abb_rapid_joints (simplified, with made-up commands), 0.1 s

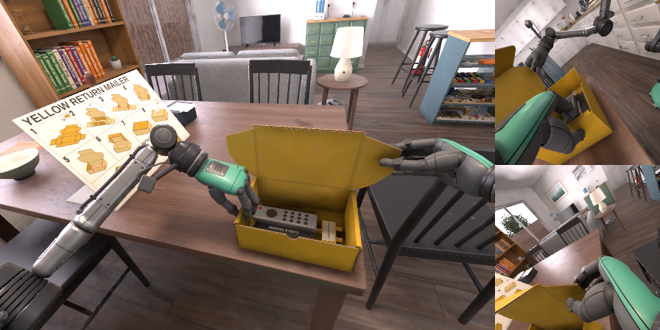R joints 36 31 -10 111 65 -51 59, 609 -103 925, 15 95 -29, 99 -16 -4, 14, tips 16 31 124, 21 60 125, 4 59 125, -13 59 122, -28 61 109. L joints 46 44 -20 100 98 -87 -59, 502 166 813, 1 -25 -97, 0 97 -25, 3, tips 14 -39 123, 20 -57 125, 5 -57 125, -10 -43 56, -22 -41 51. Torso joints 139. Base. Head 18 22. Camera 205 28 1188, 75 29 -60, 30 -95 -8
T_ROB_R: MoveAbsJ [36.0,31.0,-10.0,110.8,65.1,-50.6,58.9], v10, fine, tool0;
T_ROB_R: g_MoveTo 13.6;
T_ROB_R: Set_thumb [15.5,31.0,124.1];
T_ROB_R: Set_index [21.0,59.9,125.4];
T_ROB_R: Set_middle [4.5,59.5,125.4];
T_ROB_R: Set_ring [-12.7,59.1,121.9];
T_ROB_R: Set_little [-27.7,60.8,109.4];
T_ROB_L: MoveAbsJ [46.3,43.8,-20.3,99.6,98.3,-86.9,-59.0], v10, fine, tool0;
T_ROB_L: g_MoveTo 3.0;
T_ROB_L: Set_thumb [13.9,-38.9,123.1];
T_ROB_L: Set_index [20.4,-57.0,125.1];
T_ROB_L: Set_middle [5.1,-56.9,125.2];
T_ROB_L: Set_ring [-10.0,-42.8,55.8];
T_ROB_L: Set_little [-21.8,-41.0,51.0];
Set_torso [138.6];
Set_base [0.0,0.0,0.0];
Set_head [17.9,22.1];

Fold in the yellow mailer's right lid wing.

T_ROB_R: MoveAbsJ [35.0,30.4,-9.9,112.6,60.6,-50.1,63.0], v80, fine, tool0;
T_ROB_R: g_MoveTo 6.3;
T_ROB_R: Set_thumb [14.9,34.6,124.1];
T_ROB_R: Set_index [21.0,54.9,125.4];
T_ROB_R: Set_middle [4.5,54.4,125.4];
T_ROB_R: Set_ring [-12.7,55.9,121.5];
T_ROB_R: Set_little [-27.8,54.7,109.4];
T_ROB_L: MoveAbsJ [45.9,43.3,-21.0,98.6,97.5,-86.5,-59.8], v80, fine, tool0;
T_ROB_L: g_MoveTo 0.0;
T_ROB_L: Set_thumb [20.0,-73.3,104.1];
T_ROB_L: Set_index [19.6,-36.8,116.1];
T_ROB_L: Set_middle [4.3,-37.6,115.0];
T_ROB_L: Set_ring [-10.1,-43.0,55.7];
T_ROB_L: Set_little [-21.4,-41.1,51.0];
Set_base [0.1,0.0,0.0];
